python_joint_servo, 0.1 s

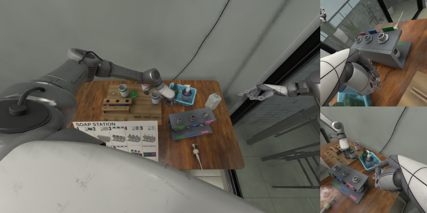R joints 35 44 -21 85 93 -84 -9, 619 -261 300, -47 33 -82, 68 73 -10, 0, tips 27 85 103, 30 114 134, 5 43 70, -11 40 63. L joints 54 47 -92 71 -49 34 87, 574 154 124, 6 0 -100, 3 100 0, 8, tips 17 -39 133, 25 -62 135, 7 -63 135, -11 -45 61. Torso joints 913. Base. Head 22 58. Camera 121 26 847, 49 20 -85, 37 -93 0
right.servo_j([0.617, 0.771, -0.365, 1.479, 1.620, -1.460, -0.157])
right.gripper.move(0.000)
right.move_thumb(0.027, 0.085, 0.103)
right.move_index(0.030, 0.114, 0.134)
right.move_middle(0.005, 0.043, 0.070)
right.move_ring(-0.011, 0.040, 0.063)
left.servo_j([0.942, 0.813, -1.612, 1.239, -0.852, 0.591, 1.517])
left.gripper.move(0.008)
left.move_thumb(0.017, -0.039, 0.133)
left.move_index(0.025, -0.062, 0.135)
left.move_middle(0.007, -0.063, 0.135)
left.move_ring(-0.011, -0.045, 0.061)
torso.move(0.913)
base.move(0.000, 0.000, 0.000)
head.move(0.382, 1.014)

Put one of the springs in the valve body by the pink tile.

right.servo_j([0.617, 0.772, -0.364, 1.481, 1.620, -1.460, -0.156])
right.move_thumb(0.027, 0.086, 0.102)
right.move_index(0.031, 0.118, 0.132)
right.move_middle(0.006, 0.043, 0.070)
right.move_ring(-0.011, 0.040, 0.064)
left.servo_j([1.016, 0.752, -1.657, 1.265, -0.879, 0.560, 1.629])
left.gripper.move(0.000)
left.move_thumb(0.017, -0.048, 0.131)
left.move_index(0.024, -0.058, 0.133)
left.move_middle(0.007, -0.058, 0.133)
left.move_ring(-0.011, -0.046, 0.061)
